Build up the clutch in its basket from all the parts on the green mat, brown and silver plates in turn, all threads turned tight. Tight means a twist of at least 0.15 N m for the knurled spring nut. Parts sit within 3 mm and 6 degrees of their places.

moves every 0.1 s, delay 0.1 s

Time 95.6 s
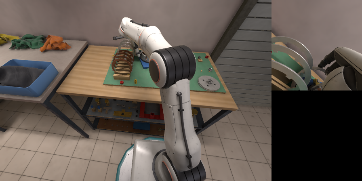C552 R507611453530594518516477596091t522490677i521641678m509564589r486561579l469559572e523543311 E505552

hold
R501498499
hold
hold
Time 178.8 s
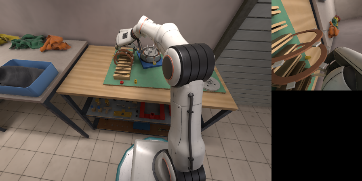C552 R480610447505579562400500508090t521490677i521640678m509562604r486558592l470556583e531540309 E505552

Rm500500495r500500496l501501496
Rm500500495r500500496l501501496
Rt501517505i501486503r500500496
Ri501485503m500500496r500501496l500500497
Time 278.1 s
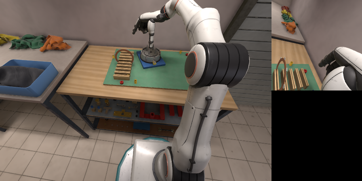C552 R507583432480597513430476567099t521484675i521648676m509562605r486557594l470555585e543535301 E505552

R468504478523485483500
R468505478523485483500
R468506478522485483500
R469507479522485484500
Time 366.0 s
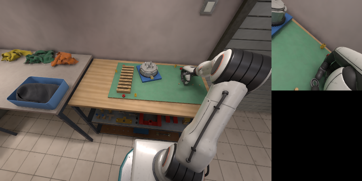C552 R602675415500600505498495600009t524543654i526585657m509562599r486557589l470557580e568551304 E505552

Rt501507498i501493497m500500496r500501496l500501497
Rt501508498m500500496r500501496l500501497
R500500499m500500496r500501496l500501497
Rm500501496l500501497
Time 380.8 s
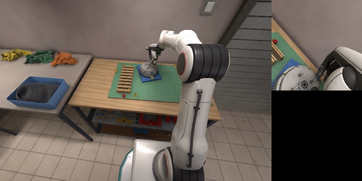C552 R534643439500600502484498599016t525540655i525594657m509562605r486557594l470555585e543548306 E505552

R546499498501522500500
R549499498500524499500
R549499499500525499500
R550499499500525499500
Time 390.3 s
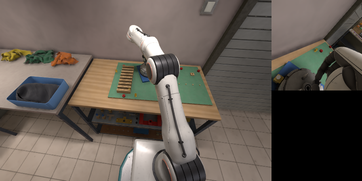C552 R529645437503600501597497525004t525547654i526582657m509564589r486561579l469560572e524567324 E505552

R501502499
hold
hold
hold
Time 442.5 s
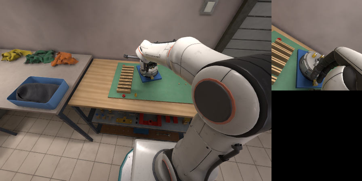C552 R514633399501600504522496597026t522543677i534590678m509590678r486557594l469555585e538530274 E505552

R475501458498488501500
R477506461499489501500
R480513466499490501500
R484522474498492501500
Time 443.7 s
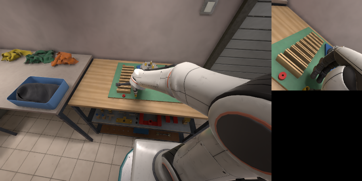C552 R498653374500600503498497600026t522543677i534590678m509590678r486557594l469555585e540529263 E505552

hold
R501501500
R501503500
R501506500
R501509499
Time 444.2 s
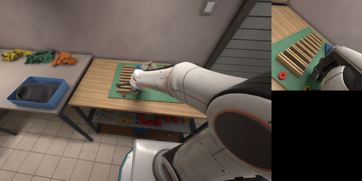C552 R498654374500600503498497600026t522543677i534590678m509590678r486557594l469555585e539529264 E505552

R501512499
R501513500
R501513500
R501512499
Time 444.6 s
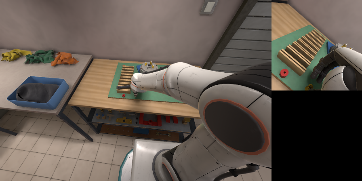C552 R499660374500600503498497600026t522543677i534590678m509590678r486557594l469555585e538529267 E505552

R500509499
R500507499
R501503500
R501502499
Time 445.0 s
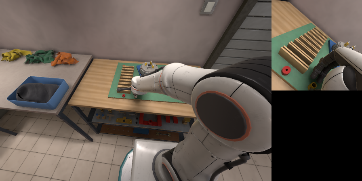C552 R498664374500600503498497600026t522543677i534590678m509590678r486557594l469555585e536530270 E505552

hold
hold
R501499500
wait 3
Rt500507500i500495500m500494500
hold
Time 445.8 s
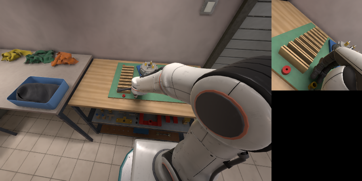C552 R498664374500600503498497600025t522543677i534590678m509590678r486557594l469555585e536530271 E505552

Rt500507500i499495500m500494500
Rt500506500i499495500m500494500
Rt500506500i500495500m500494500
Rt500501499i500497500m500497499
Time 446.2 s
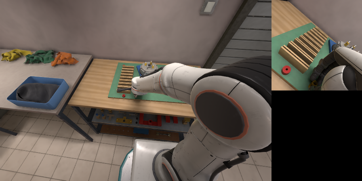C552 R498664374500600503498497600010t522551678i533583678m509582679r486557594l469555585e536530271 E505552

Rt500506498i500499499r500500499l501500499
Rt500510497i499498499m500497498r500500496l501501497
Rt501513496i499496498m500496498l501501496
Rt501511496r500500496l501501496
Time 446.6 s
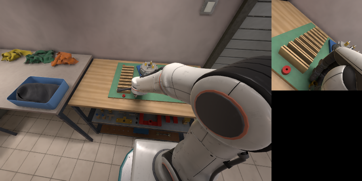C552 R498664374500600503498497600008t522553677i534583678m509581678r486557591l470556583e536530271 E505552

Ri499494498m500494497r500500496l501501496
Rr500500496
Rr500501496l500501497
Rt501511497m499495498r499501496l500501497
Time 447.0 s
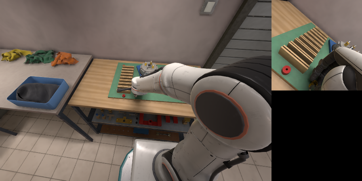C552 R498664374500600503498497600007t522553676i534582678m509581678r486557586l470557578e536530271 E505552

hold
R501497500r500501496l500501497
R501493499
R501486500r500501497l500501497
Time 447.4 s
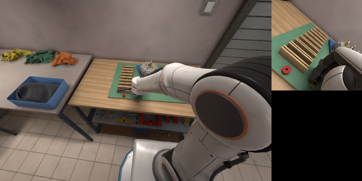C552 R499664374500600503498497600007t522553677i534582678m509580678r486558582l470558574e537530270 E505552

R501477501500499500500r499502498
R502469504500498500500
R503463505500497500500
R504459507499495500500
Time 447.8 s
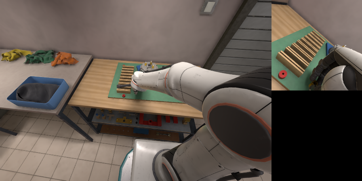C552 R499653375500600503496497600007t522553677i534582678m509580678r486560579l469559572e540529262 E505552

R506459511499494500500
R507462515500492500500
R509471518500490500500
R510479521500489500500
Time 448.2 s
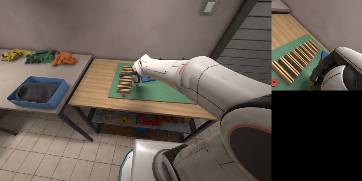C552 R501635381500600503486497599007t522553677i534582678m509580678r486560579l469559572e542529258 E505552

R511487524500488500500
R512492525500487500500
R512497525500486501500
R512498526501486501500
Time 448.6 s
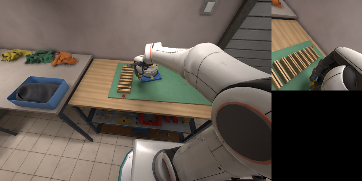C552 R505631390500600502470498595007t522553677i534582678m508580678r486560579l469559572e541529264 E505552

R514499529501485500500
R515500532501484500500
R517500535501482501500
R519500540500479501500
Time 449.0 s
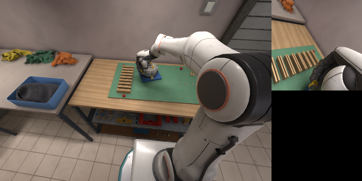C552 R511630403499600502449498586007t522553677i534582678m508580678r486560579l469559572e541531279 E505552

R521500545501477500500
R520502543501478500500
R519503539501480500500
R515504531501484500500
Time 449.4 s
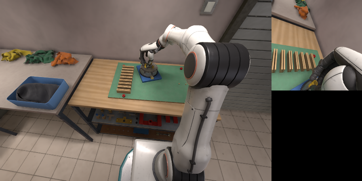C552 R519634419498600501424498564007t522553677i534582678m508580678r486560579l469559572e544544301 E505552

R511504523500488501500
R506503512500493501500
R503504505
R501501501501500500500
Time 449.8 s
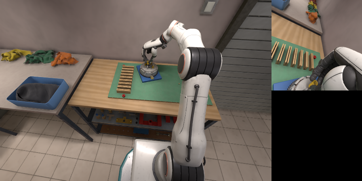C552 R524636430497600500412497548007t522553677i534582678m508580678r486560579l469559572e548557316 E505552

hold
hold
hold
R500501498501500499500
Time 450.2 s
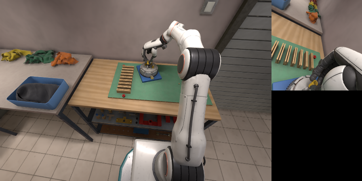C552 R524636431497600501412497548007t522553677i534582678m508580678r486560579l469559572e548557317 E505552

R500503498
R500505498
R500507499
R500509499
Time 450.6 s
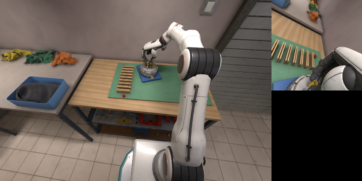C552 R524639431498600502412498548007t522553677i534582678m508580678r486560579l469559572e548556316 E505552

R500510499
R500511499
R501511499
R501511499
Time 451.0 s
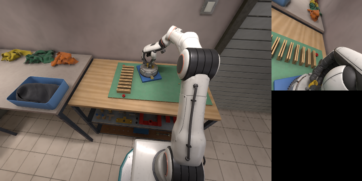C552 R524644430498600502412498548007t522553677i534582678m508580678r486560579l469559572e548557317 E505552

R501511499
R500508500
R500504500
R500501500i499494498m500497499r500501500
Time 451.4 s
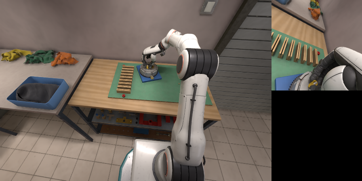C552 R524648430498600502412498548007t522552677i534582678m508579677r486560579l469559572e548558318 E505552

hold
hold
Rt500508498i499496499m500498499
Rt500503500i499499500m500499500
Rt500499500i500501500m500501500
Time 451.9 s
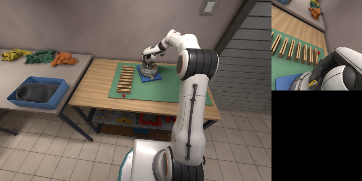C552 R524648430498600502412498548007t522552677i534581678m509580678r486561580l469559572e548558318 E505552

Ri500501500
Rt500499499i500502500m500502500
Rt500498500i500503500m500503500
Rt500495500i500506500m500506500r500499502l500499502
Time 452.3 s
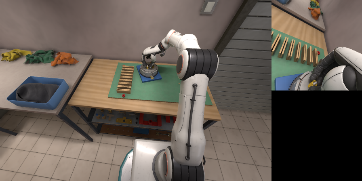C552 R524648431498600502412498548012t522550677i534584678m509581678r486561580l469559572e548558318 E505552

Rt499495500m500506500r500500505
Ri500502500r500498505l501497507
Rt499499500i500499500r500495506l501498505
Rr500498508l502497505
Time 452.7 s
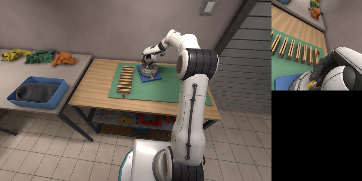C552 R524648431498600502412498548022t522545677i534589678m509588678r486559585l469557577e548558318 E505552

Rr500500506l501498504
Rr500501505
Rl500500502
Rl500501502
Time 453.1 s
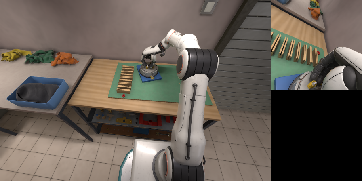C552 R524648431498600502412498548022t521545677i534588678m509588678r486557593l470554582e548558318 E505552

Rt500498500i500502500m500502500
R501495499t500495500i500506500m500506500l500501502
R501490499
R503484500500501500500
R507481501500502500500l501500500
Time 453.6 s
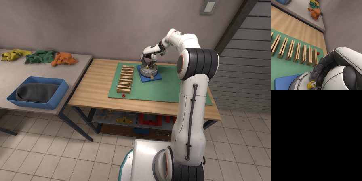C552 R524646431498600502412498548031t521541677i534592678m509593678r486557593l469556585e548558318 E505552

R516480503500504500500
R526482505500507500500
R537488508500510500500
R545494510500512500500
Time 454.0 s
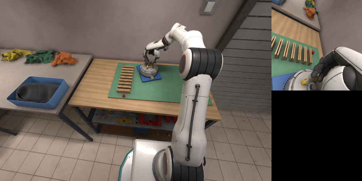C552 R530638432499600502416498554033t521540677i534593678m509594678r486557593l470556585e550556316 E505552

R550498511500513500500
R550499511501513500500
R550500511501513500500
R551499512500514499500
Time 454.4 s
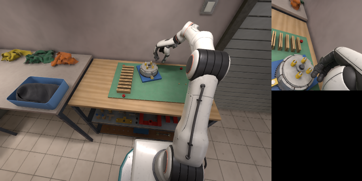C552 R554637438498600502429497571033t521540677i534593678m509594678r486557593l470556585e559560318 E505552

R551499512500514499500
R550499512501513499500
R551499512501513499500
R549499512501513499500
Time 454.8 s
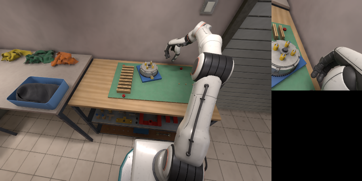C552 R576637444499600502445498584033t521540677i534593678m509594678r486557593l470556585e567566321 E505552

R549501511501514499500
R546504511501513499500
R540512510501511499500
R532522508501509499500
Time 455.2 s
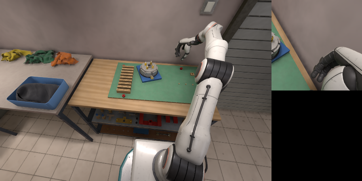C552 R595638449499600502461498592033t521540677i534593678m509594678r486557593l470556585e572573324 E505552

R523531506501506499500
R514536504501504499500
R508534502
R504527500500501499500
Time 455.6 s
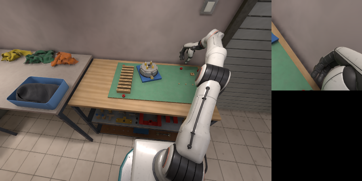C552 R603650455499600502471498596033t521540677i534593678m509594678r486557593l470556585e575580330 E505552

R501517500
R499510500
hold
hold
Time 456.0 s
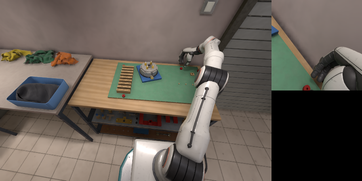C552 R604657456500600502471498596033t521540677i534593678m509594678r486557593l470556585e575582331 E505552

hold
R499499499
hold
R499501499
R500503499501500500500
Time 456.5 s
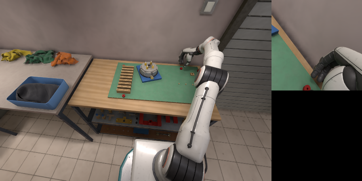C552 R604658456500600502471498596033t521540677i534593678m509594678r486557593l470556585e575581331 E505552

R500507499
R500510500
R499514500
R499514500
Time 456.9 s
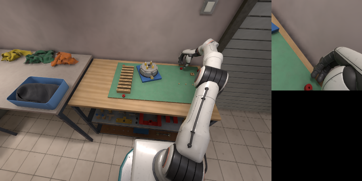C552 R604661456500600503471497596033t521540677i534593678m509594678r486557593l470556585e576582331 E505552

R499512499
R500509499
R500505499
R500502499
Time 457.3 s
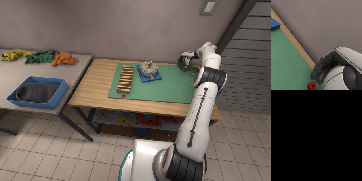C552 R604667456500600503471497596033t521540677i534593678m509594678r486557593l470556585e576584331 E505552

R499500499
hold
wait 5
R499498499
hold
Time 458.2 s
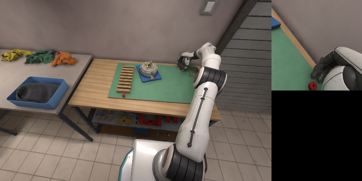C552 R604667456500600503471497596033t521540677i534593678m509594678r486557593l470556585e576584331 E505552

hold
hold
Rt500507500i500495500m500495500
hold
Rt500506500i500495500m500495500
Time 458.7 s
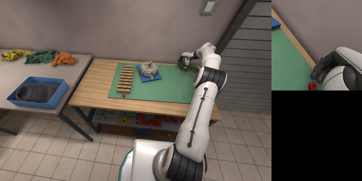C552 R604667456500600503471497596024t521545677i534590678m509590678r486557593l470556585e576584331 E505552

Rt500506500i500495500m500495500
Rt500505500i500495500m500495500
Rt500501500i499494500m500495500
Rt500505498i499498499m500499499
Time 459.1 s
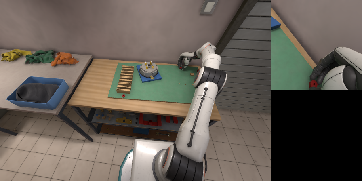C552 R604667456500600503471497596017t521547678i534585679m509585679r486557593l470556585e576584331 E505552

Rt501510496i499497498m500498498r500500497l500500497
Rt502516495i499496498m500496497r500500496l501500496
Rt502514496i499494498r500500496
Rt501512497m500494498r500500496l501501496
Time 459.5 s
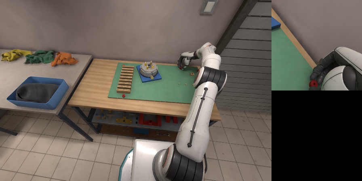C552 R604667456500600503471497596015t521550676i534586678m509586678r486557590l470556581e576584331 E505552

Rr500500496
Rr500501496l501501497
Rr499501496l500501497
hold
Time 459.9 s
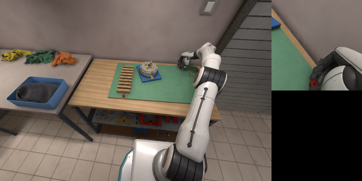C552 R604667456500600503471497596015t521550677i534586678m509586678r486557585l470557577e576584331 E505552

R499497499r499501496l500501497
R499493499
R499485499r500502497l500501497
R498477498
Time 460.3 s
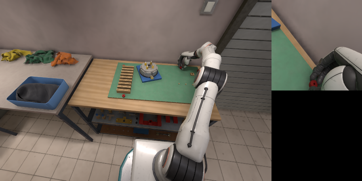C552 R604664456500600503471497596015t521550676i534586678m509586678r486558581l469559573e575582331 E505552

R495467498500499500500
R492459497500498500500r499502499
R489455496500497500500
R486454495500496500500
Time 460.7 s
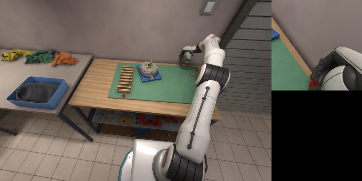C552 R601648455500600504469496595015t521550676i534586678m509586678r485561579l469559572e573576329 E505552

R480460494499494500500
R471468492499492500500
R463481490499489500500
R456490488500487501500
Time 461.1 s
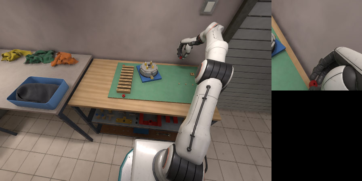C552 R589634452500600503457497590015t521550676i534586678m509586678r485561579l469559572e569569326 E505552

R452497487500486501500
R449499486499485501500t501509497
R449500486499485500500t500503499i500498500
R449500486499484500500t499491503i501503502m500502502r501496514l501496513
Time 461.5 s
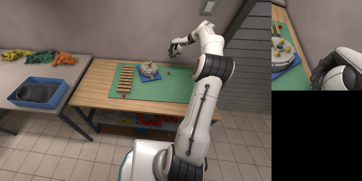C552 R571636443500600503439497579000t522562673i533580676m509580676r485561579l469559572e563563319 E505552

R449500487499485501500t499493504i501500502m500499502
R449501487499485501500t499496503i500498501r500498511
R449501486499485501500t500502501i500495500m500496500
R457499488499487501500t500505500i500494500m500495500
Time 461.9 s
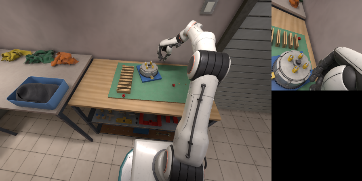C552 R551636438499600503424498565003t521555677i534579678m509579678r486557593l470555585e558560318 E505552

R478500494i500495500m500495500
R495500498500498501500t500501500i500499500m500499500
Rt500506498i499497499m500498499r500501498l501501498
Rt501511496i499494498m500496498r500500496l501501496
